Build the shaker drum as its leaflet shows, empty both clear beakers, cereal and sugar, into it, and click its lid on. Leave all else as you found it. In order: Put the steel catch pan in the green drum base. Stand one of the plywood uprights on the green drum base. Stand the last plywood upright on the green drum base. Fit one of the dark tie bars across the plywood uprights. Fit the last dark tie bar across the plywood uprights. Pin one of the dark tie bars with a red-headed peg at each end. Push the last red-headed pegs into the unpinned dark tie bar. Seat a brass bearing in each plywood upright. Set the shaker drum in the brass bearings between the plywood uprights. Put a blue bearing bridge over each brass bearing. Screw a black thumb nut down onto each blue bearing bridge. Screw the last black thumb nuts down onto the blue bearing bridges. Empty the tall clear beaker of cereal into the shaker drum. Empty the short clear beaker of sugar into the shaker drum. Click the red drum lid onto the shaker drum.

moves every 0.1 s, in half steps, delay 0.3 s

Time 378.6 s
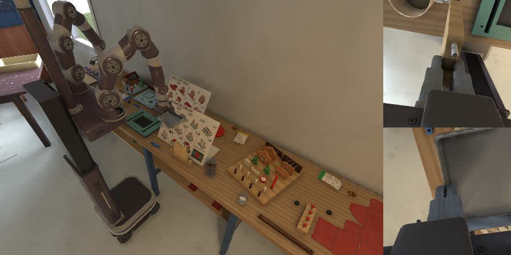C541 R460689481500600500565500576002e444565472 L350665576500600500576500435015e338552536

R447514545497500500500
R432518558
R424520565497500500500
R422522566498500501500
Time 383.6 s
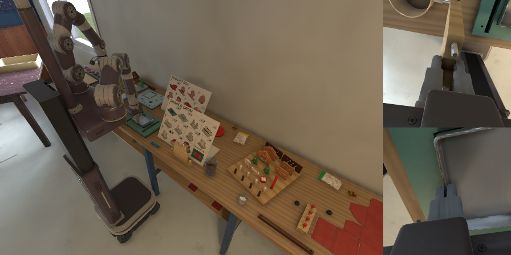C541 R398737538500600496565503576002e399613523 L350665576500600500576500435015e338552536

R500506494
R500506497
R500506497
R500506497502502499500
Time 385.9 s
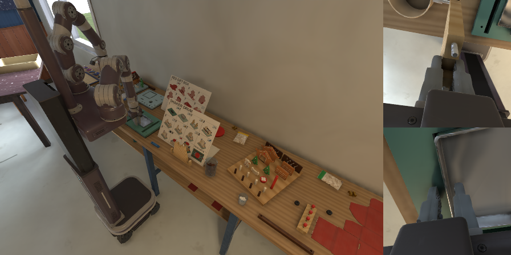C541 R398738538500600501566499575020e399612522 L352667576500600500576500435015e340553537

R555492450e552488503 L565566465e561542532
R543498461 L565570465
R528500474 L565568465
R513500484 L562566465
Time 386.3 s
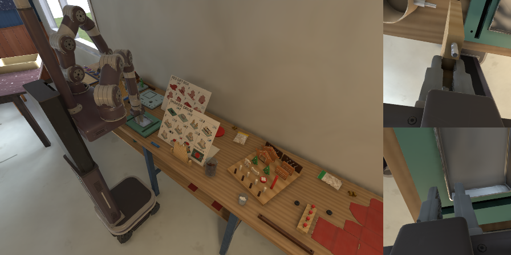C541 R408732529500600501566499575020e409606521 L364680570500600500576500435015e351561544

L559566468
L552564471
L540558479
L522546486
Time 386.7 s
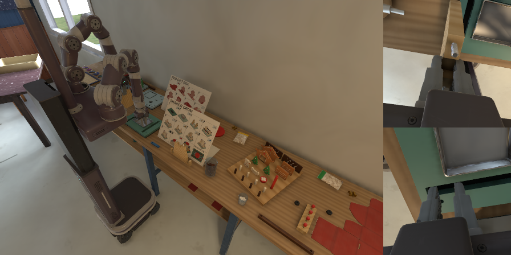C541 R413732524500600501566499575020e413606520 L379696563500600500576500435015e367573549

L508530494
L499514496
hold
hold
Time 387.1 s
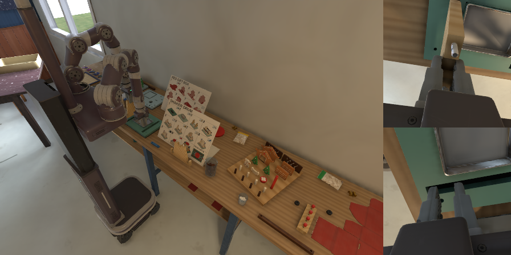C541 R413732524500600501566499575020e412606520 L386707560500600500576500435015e374581550

hold
hold
hold
L502498499
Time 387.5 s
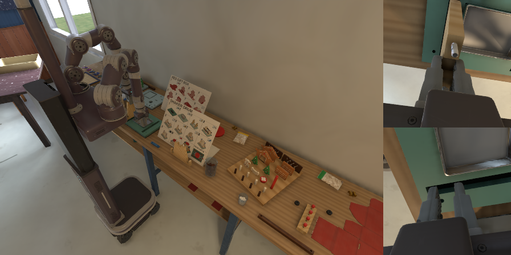C541 R413732524500600501566499575020e412606520 L386709560500600500576500435015e375583550

hold
hold
hold
L500506500
L501512502
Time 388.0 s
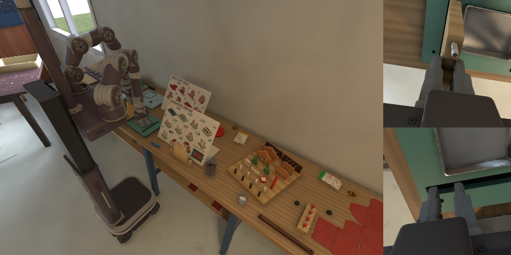C541 R413732524500600501566499575020e412606520 L386709560500600500576500435015e375583550

L501512502
L502508499
L500508497
L497508497
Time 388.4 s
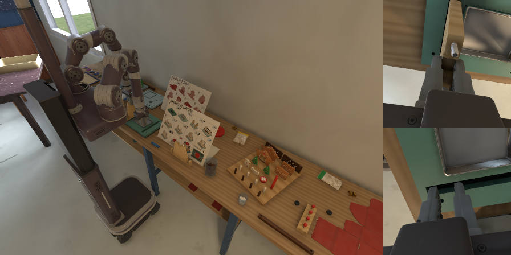C541 R413732524500600501566499575020e412606520 L386711560500600500576500435015e376585551

hold
L500500497
hold
hold
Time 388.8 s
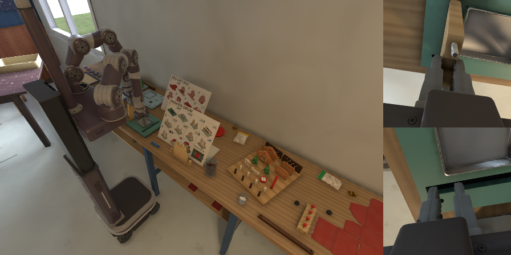C541 R413732524500600501566499575020e412606520 L386713560500600500576500435015e377587552

L500500497
L500504497
L500508497
L502510499
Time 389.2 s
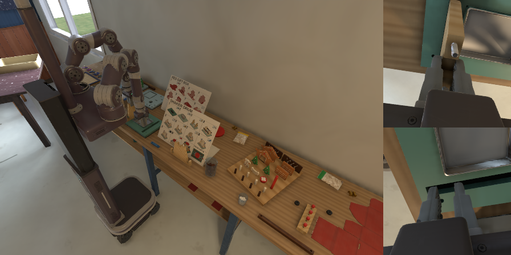C541 R413732524500600501566499575020e412606520 L386713560500600500576500435015e377587552

L502510499
L500510497e499512498
Re503500500 L500512497e497516497
Re503500503 L502512499e499516498
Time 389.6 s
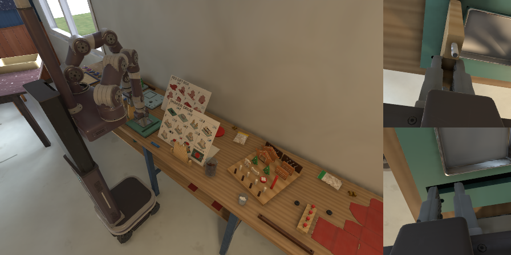C541 R413732524500600501566499575020e412606520 L386715560500600500576500435015e377589553

Re501500504 L502512499e500516500
L500512497
L499498498
R501498502
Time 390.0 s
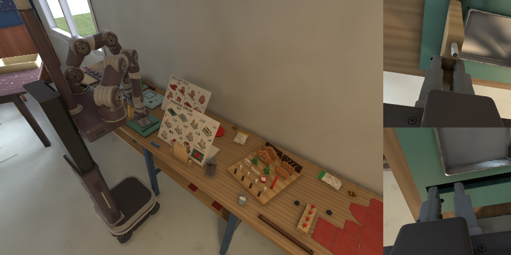C541 R413732524500600501566499575020e413606521 L386716560500600500576500435016e377590552

L500498497
hold
hold
hold
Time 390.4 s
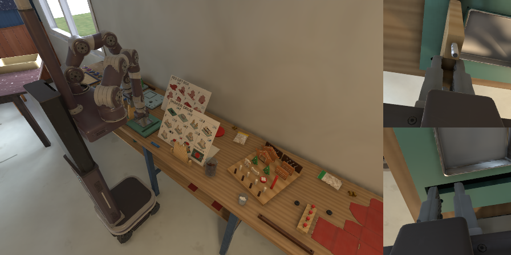C541 R413732525500600501566499575020e413606521 L386716560500600500576500435015e377590552

L500498497500500500520
hold
hold
hold
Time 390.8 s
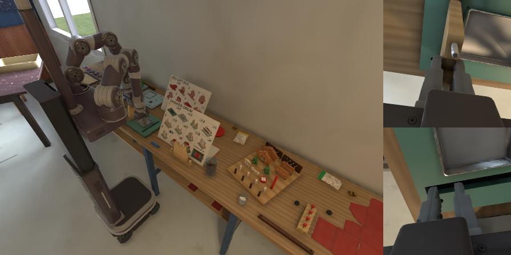C541 R413732525500600501566499575020e413605521 L386716560500600500576500435016e377590552

hold
hold
R509484489 L499482498
R520466480 L500460497
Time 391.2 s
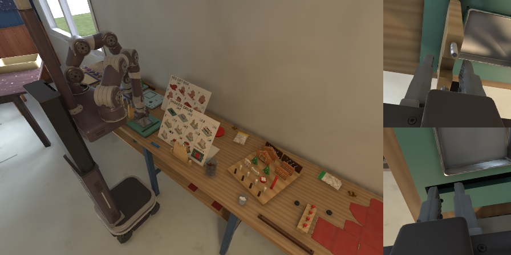C541 R413732525500600501566499575020e413605521 L386716560500600500576500435035e377590552

R534446469 L503436492501496502500
R543434458 L505422485501488502500
R548426454 L511424470500470500500
R549424456 L518438456498450501500
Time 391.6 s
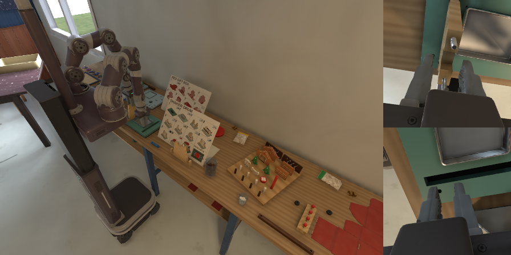C541 R418725521500600501566499575020e417599518 L387708560500600500577500436035e374583549

R549424456497498500500 L520464449498436501500
R550424457e530430430 L521488448500430500500
R546430461 L521506451500434500500
R538440465 L518512453500444500500
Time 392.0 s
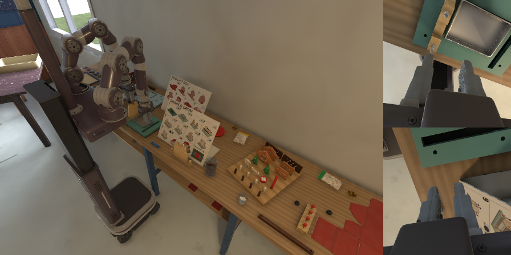C541 R428709511500600501565499576020e426582506 L390695552500600500594500465035e372572539

R527454477 L513514463500460500500
R517470486 L508514475499476498500
R508484494 L502510487499488498500
Re494500481
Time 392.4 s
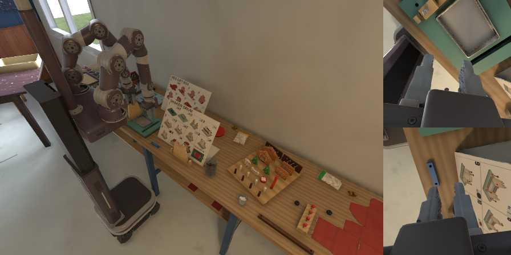C541 R436697504500600500565499576020e429572495 L394697543500600501600500503035e375573534

R499498498500500500500
hold
hold
hold
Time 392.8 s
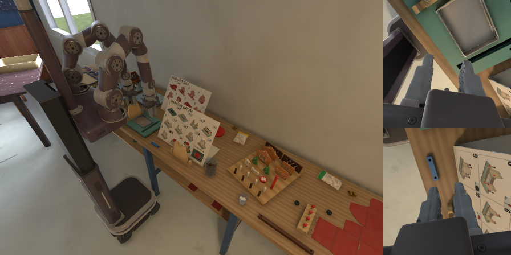C541 R438694503500600500565500576020e429569490 L395699541500600500599500511035e377575532

hold
R498500501
R496500501 L498498501
hold
R497498500
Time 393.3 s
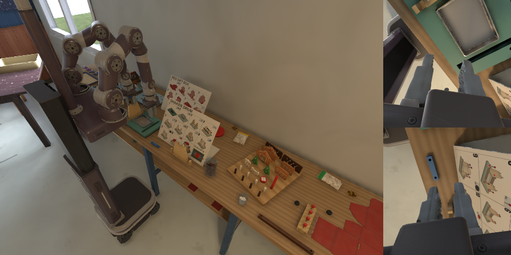C541 R438694503500600500565500576020e429570491 L395699541500600500599500511035e377575532

hold
hold
B500498500
B500492500
B500483500
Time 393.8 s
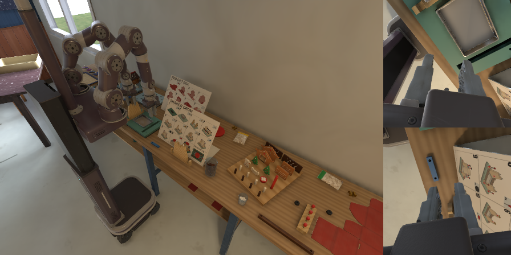C541 R438694503500600500565500576020e429570491 L395699541500600500599500511035e377575533

B500474500
B500466500
B501459500
B501452500
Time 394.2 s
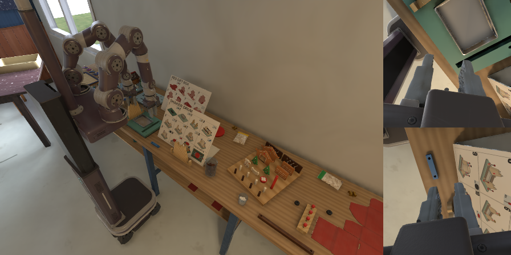C541 R441694501500600500565500576020e434570486 L398699539500600500599500511035e382575528

B500446500
B500441500
B500438500
L499498496 B500434500
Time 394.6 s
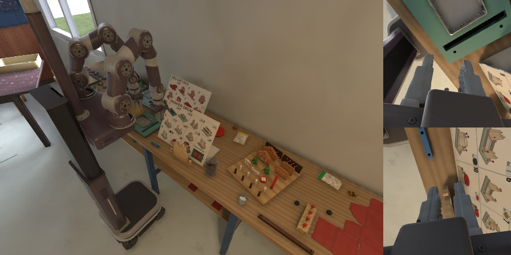C541 R454694490500600500565500576020e446570477 L411699528500600500599500511035e393575519

B501431500
B501432500
B500432500
B500434500
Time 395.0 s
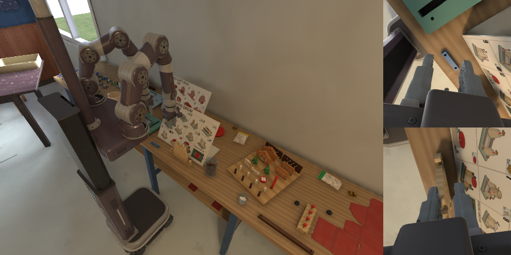C541 R474694472500600500565500576020e466570459 L431699510500600500599500511035e414575501

B501437500
B501441500
B500446500
B500452500
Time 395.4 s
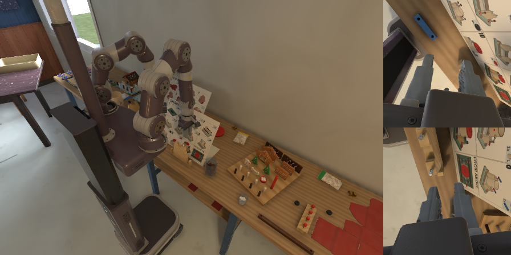C541 R501694451500600500565500576020e494570436 L457699488500600500599500511035e442575478

B500459500
B500467500
B500474500
B500483500
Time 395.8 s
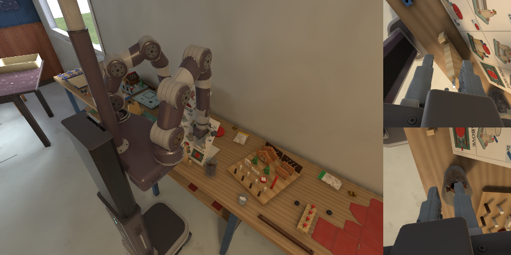C541 R518695436500600500565500576020e510570422 L475699473500600500599500511035e458575464

B500492500
hold
hold
hold
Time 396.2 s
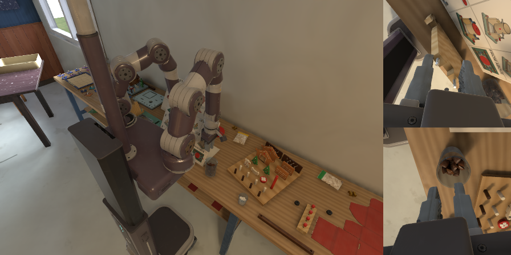C541 R526694429500600500565500576020e517570417 L482699467500600500599500511035e464575459

hold
hold
R514504483 L505496488500482500503
R530510467500500500503 L507492478500462500506
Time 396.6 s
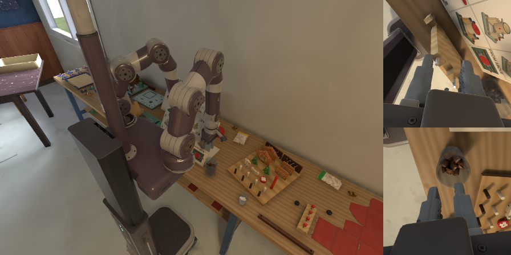C541 R525694430500600500565500576020e517570417 L482699467500600500599500511035e464575459

R546516450 L511486464500442500500
R559520437 L516486454500426500500
R567524427 L516494454500424500500
R571524426500500500504e563526444 L514506461500434500500e508502488
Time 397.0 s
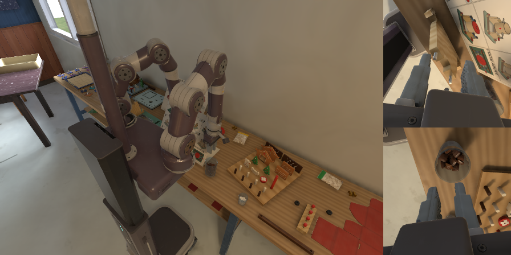C541 R530696425500600500565500576023e523571414 L483698464500600500595500530041e465573455

R572524428 L509518477500458500500
R570522427 L502526490500484500503
R571522426 L497518497
R571522429502500499504
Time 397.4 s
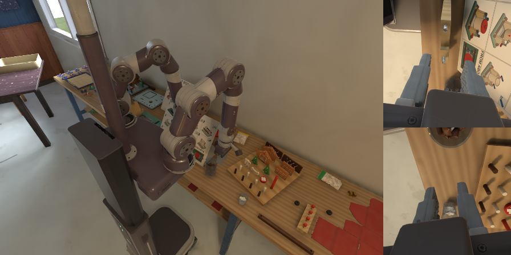C541 R545702410500600500565500576027e538577403 L487698455500600500568500573041e468575450

R570522427
R568522426
R568524423
R568524426499500498504
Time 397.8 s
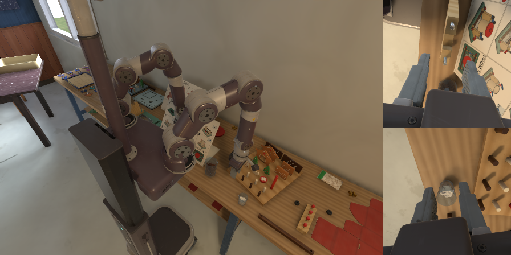C541 R559707396499600500565500576031e547581393 L487701455500600500565500576044e469577450

R568524429
R570524427
R570524427
R567524427499500498504
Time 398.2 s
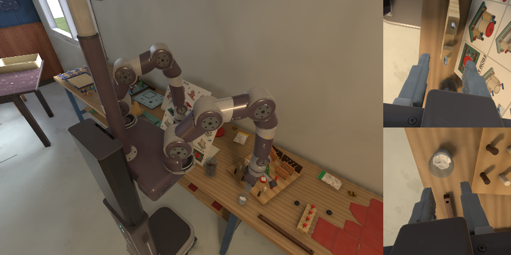C541 R574712380499600501565500576035e555588379 L487701454500600500566500575044e469577450

R568524426
R570522427 L497498500500498500500
R570522427
R566524430497500497503
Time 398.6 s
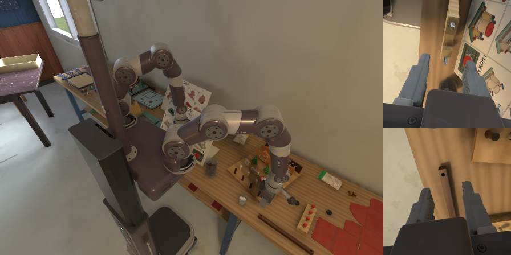C541 R590718365499600501565500576039e560598368 L487701455500600500566500575044e469577450

R557530441 L496500501
R543536452
R525536474
R508530491
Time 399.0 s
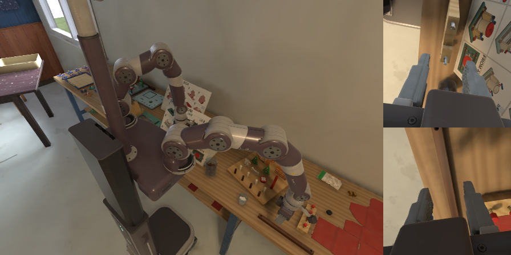C541 R607724347499600500565500576042e565616357 L487701454500600500565500576044e469577450

R499514498
hold
hold
hold
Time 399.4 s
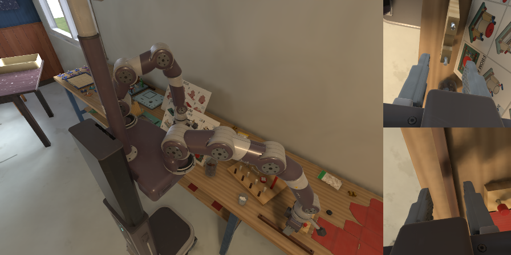C541 R612731342499600500565500576042e565624355 L487701455500600500565500576044e469577450

hold
hold
hold
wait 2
R497516503 L496514501e520510504
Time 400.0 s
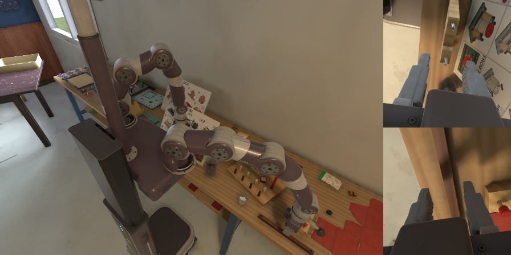C541 R611732342500600500565500576042e565624355 L487701455500600500565500576044e469577450

R495536504502498499500 L494532502
R497548503 L494546502502502499500
R497550503500500500500 L496552501
R496538501 L496548501
R496524501 L496542501
